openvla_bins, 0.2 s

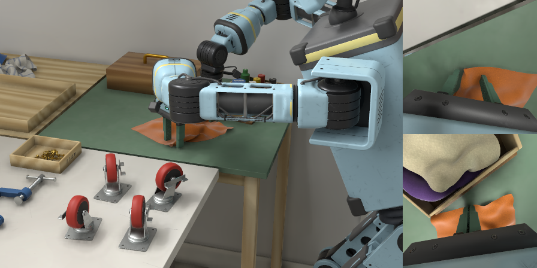R 29 -52 2086, -1 90 44, 61 35 -71, 2. L -79 17 1939, -1 90 44, -64 -35 69, 48. Base. Camera 1748, 1 -90 -44

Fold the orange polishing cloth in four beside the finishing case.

128 128 128 128 128 128 0 128 131 129 128 129 128 111 128 128 128
